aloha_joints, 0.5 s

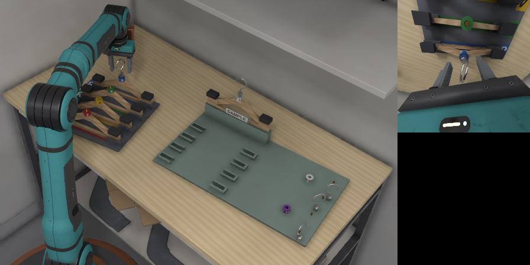R joints -16 6 94 0 80 -3, 692 182 152, 0 0 -100, -33 94 0, 56. Camera -612 -798 1376, 65 32 -69, 46 -89 3
[-0.281, 0.103, 1.638, 0.002, 1.398, -0.054, 0.51]

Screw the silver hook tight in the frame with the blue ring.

[-0.283, 0.100, 1.640, -0.003, 1.393, 0.174, 0.15]
